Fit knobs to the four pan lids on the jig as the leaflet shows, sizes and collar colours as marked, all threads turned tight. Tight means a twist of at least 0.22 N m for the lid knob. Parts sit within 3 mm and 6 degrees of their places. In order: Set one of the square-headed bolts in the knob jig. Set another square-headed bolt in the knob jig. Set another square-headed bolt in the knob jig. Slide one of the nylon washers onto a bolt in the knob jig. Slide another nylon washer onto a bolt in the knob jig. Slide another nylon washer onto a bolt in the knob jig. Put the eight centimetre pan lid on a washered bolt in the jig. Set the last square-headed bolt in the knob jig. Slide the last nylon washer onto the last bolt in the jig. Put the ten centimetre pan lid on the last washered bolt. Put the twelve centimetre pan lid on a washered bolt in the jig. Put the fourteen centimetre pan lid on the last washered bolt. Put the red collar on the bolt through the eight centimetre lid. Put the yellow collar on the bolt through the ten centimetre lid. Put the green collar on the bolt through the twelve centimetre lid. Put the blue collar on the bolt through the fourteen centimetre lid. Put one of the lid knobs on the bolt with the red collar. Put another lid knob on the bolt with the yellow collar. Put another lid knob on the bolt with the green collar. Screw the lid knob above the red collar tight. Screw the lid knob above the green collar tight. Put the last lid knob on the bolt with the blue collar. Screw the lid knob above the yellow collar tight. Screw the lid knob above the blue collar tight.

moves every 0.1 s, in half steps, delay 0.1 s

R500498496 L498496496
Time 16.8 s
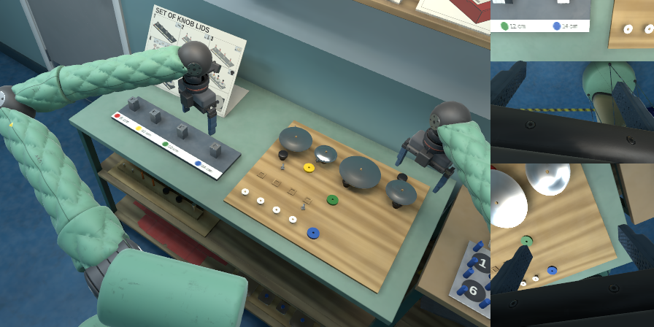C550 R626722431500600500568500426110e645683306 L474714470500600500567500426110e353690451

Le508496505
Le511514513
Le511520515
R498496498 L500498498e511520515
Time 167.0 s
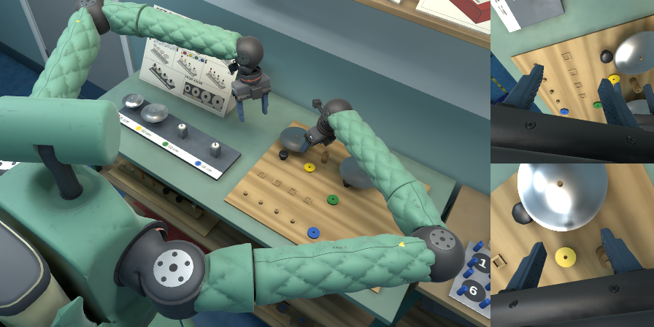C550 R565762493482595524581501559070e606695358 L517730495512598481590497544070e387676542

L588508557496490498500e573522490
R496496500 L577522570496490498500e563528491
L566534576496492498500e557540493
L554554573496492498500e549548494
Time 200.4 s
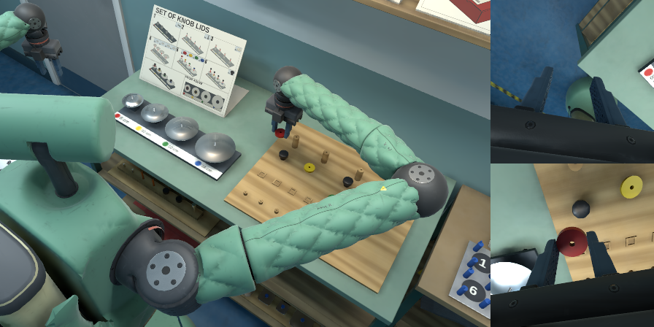C550 R535748494500600500582500443036e598675384 L337739548500600500600500490048e247707463

R392498515e465494581
R392496519e461494585
R396498524e457496587
R395498528e451496590
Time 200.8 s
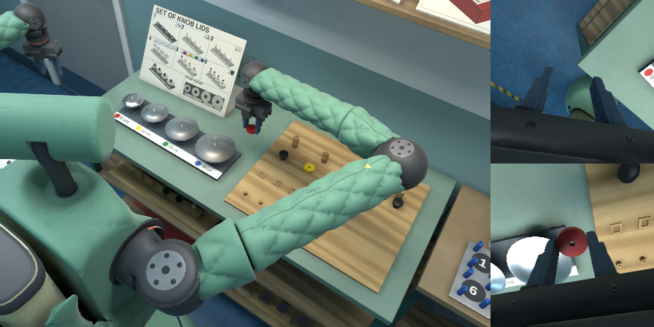C550 R511748498500600500582500443036e591673400 L337739548500600500600500490048e247707463

R395498532e444498594
R397496536e441498592
R400496540
R398496544
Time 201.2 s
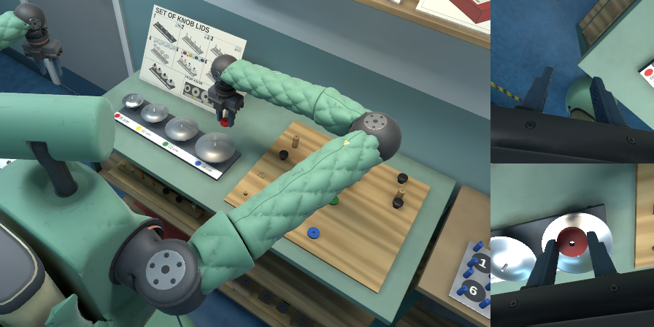C550 R489748506500600499582500443036e581671417 L337739548500600500600500490048e247707463

R402496544502500500500
R404498546e423500584
R404498546
R402496546
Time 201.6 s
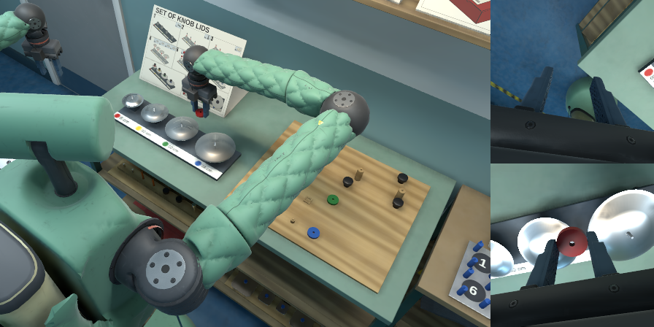C550 R468748516500600500582500443036e566671435 L337739548500600500600500490048e247707463

R402498546
R400498548e408508573
R404498544
R402496546
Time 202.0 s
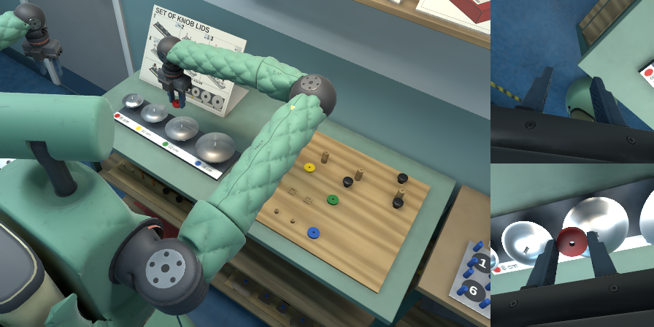C550 R446748527500600499582500443036e549672450 L337739548500600500600500490048e247707463

R402496546e399514562
R404498546
R404498546
R404502544e394526550
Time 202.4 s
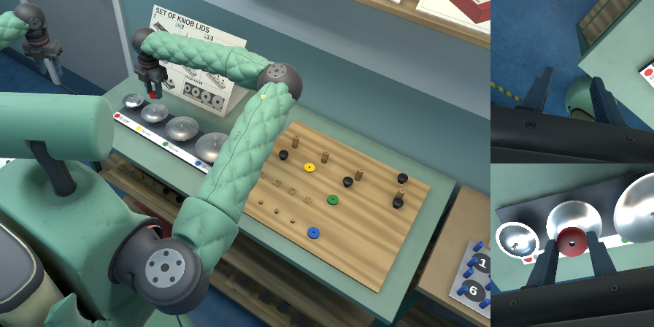C550 R425749537500600499582500443036e529673462 L337739548500600500600500490048e247707463

R412504541e396518542
R423508536
R442512527
R463518517
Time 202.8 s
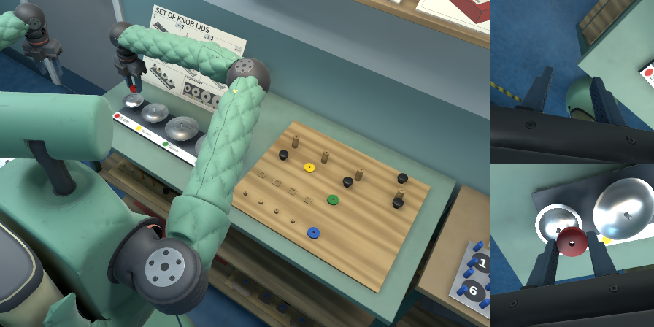C550 R407751546500600499582499443036e509676470 L337739548500600500600500490048e247707463

R481522509
R496520500
R500516496
R500512496
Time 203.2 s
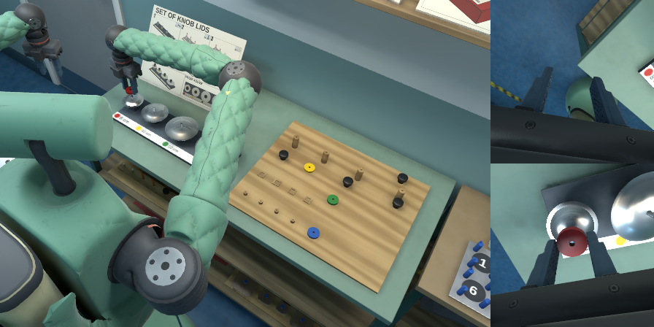C550 R403756548500600500582500443036e503680472 L337739548500600500600500490048e247707463

R500508498
R500506498
R500504496
R500502496
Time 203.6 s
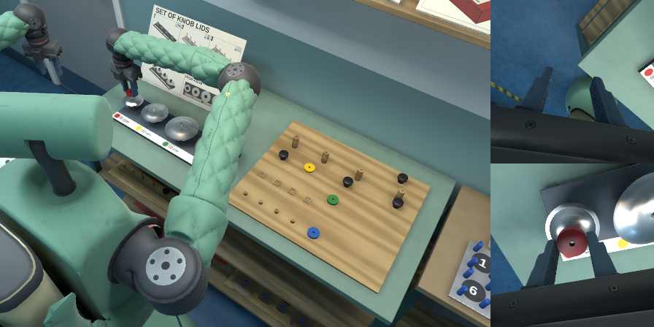C550 R403758548500600500582500443036e503681472 L337739548500600500600500490048e247707463

hold
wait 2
R502498498
R502500498
R502504496
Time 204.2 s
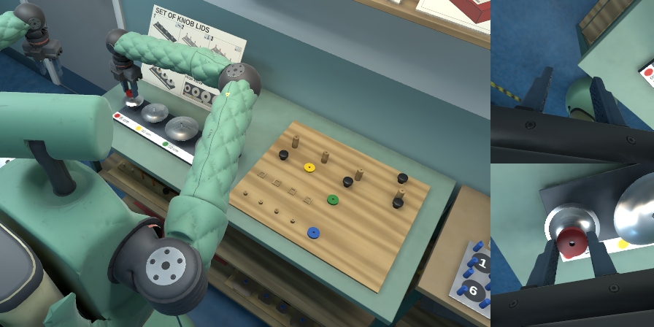C550 R403759548500600500582500443036e503682472 L337739548500600500600500490048e247707463

R500506496
R500506498
R500506498e484510505
R500510496
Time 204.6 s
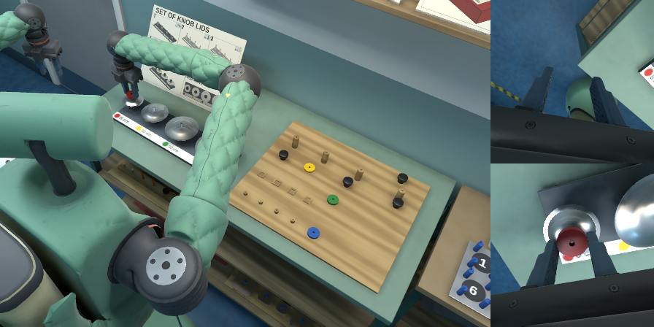C550 R403760548500600500582500443036e503683473 L337739548500600500600500490048e247707463

R500510496
R500508496
R502506498
hold
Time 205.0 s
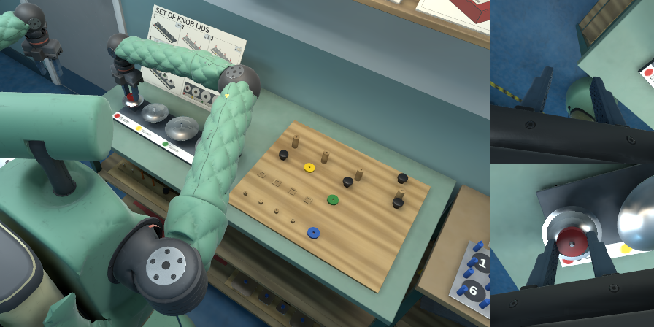C550 R403763548500600500582500443036e503684473 L337739548500600500600500490048e247707463

hold
hold
R500498496500500500510
hold
hold
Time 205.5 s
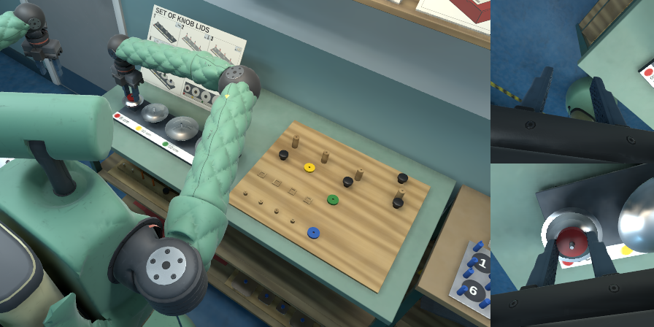C550 R403764548500600500582500443036e503684473 L337739548500600500600500490048e247707463

R500496498
hold
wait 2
R500480496
R504462494
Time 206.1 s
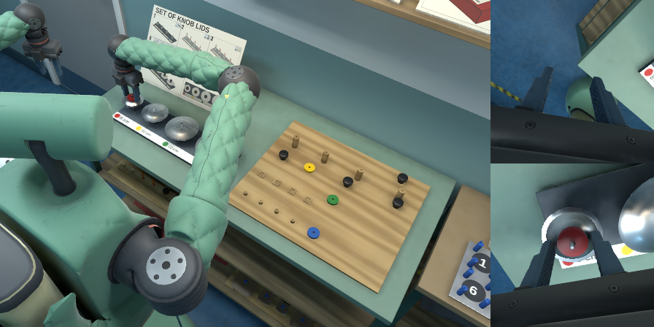C550 R403764548500600500582500443046e503684473 L337739548500600500600500490048e247707463

R523460486
R546466474e535484489
R571476462e562484479
R590482453e578488472
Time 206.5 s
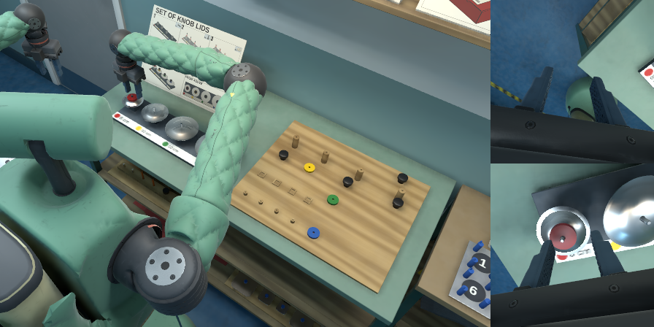C550 R408757546500600500582500443046e509680471 L337739548500600500600500490048e247707463

R596490450e585496467
R603492446e587494461
R601496446e586496457
R603496446e586498453
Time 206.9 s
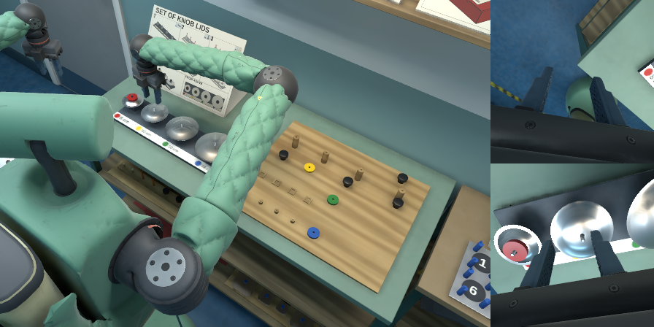C550 R428755536500600500582500443046e529676462 L338739548500600500600500490048e247707463

R603496446e584502451
R603496446500500500505e583502446
R603498446e581504442
R603498446e575502440
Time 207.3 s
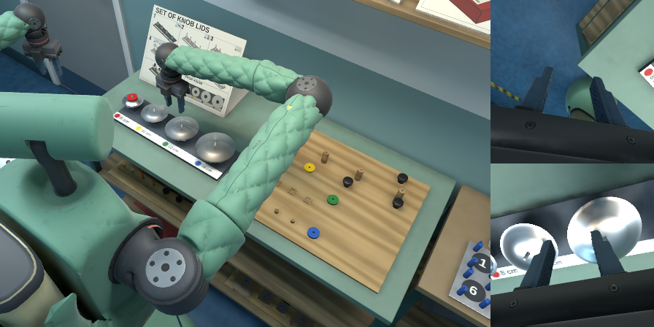C550 R449755525500600501583501444046e549674450 L337739548500600500600500490048e247707463

R605498446e573502436
R601496446e570500433
R605496444
R603498446
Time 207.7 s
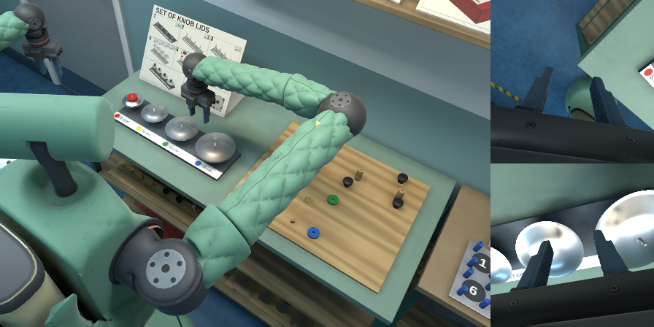C550 R472755514499600501582501443051e567673434 L337739548500600500600500490048e247707463

R602498448e558506428
R602498450e554504426
R604496452e552506422
R606498454e551510420
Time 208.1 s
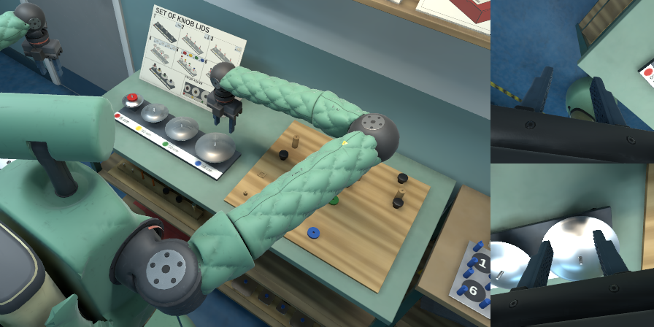C550 R494755504500600501582501443051e582673416 L337739548500600500600500490048e247707463

R608496456e547512419
R606498458e540510423
R609498461e536510423
R609496465e532512424
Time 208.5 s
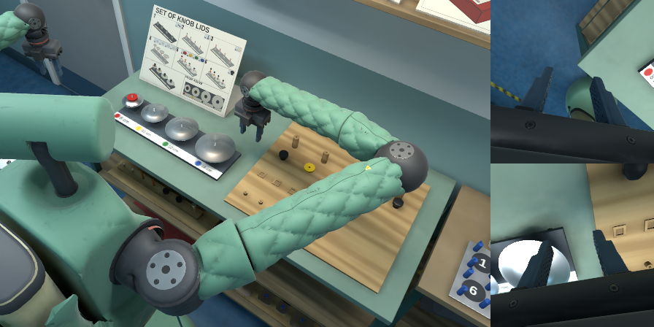C550 R516755495499600500582501443051e593675396 L337739548500600500600500490048e247707462

R609498467e528514428
R609502467e524512432
R609506469
R609510469
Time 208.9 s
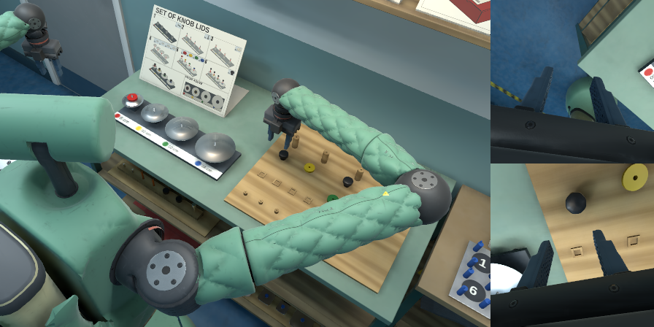C550 R540755488499600500583501444051e600677379 L337739548500600500600500490048e247707462

R599518470
R584524475e509516465
R558532483
R533534489
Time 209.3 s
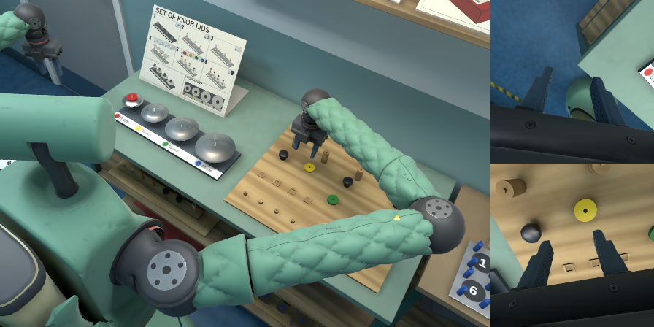C550 R561759482499600500582501443051e604681365 L337738548500600500600500490048e247707462

R517536493
R506528496
R500520498
R498514498
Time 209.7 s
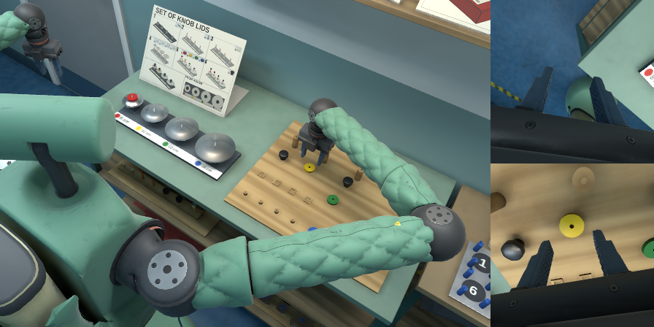C550 R565767481500600500582500443051e605684364 L337739548500600500600500490048e247707462

R500510498
R500506496
R500502496
hold
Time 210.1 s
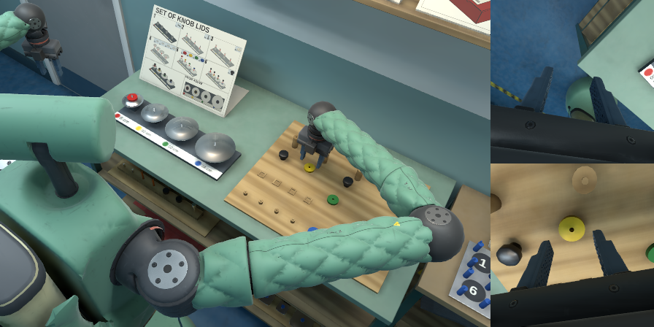C550 R565769481500600500582500443051e605686364 L337739548500600500600500490048e247707463

hold
R504506502
R506518506
R504530504
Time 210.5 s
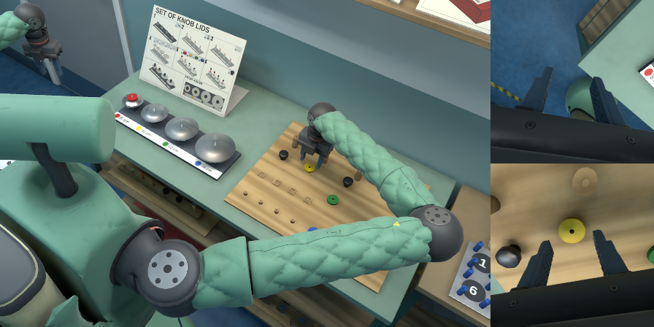C550 R565771482500600500582500443051e605686364 L337739548500600500600500490048e247707462

R502536498e496514522
R500528496
R500514496
R500504498
